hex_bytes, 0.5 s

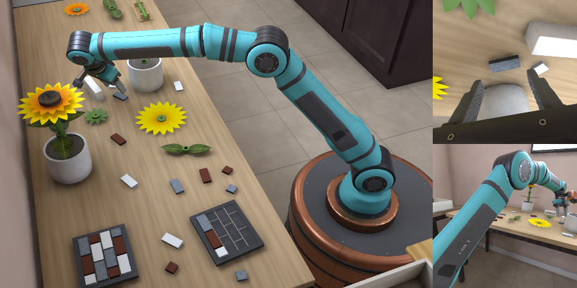R -349 957 1285, 24 90 36, -83 0 55, 63. Camera 1017, 0 69 72, 100 0 0

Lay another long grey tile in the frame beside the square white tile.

8027FB7F880A7FE7F06CD
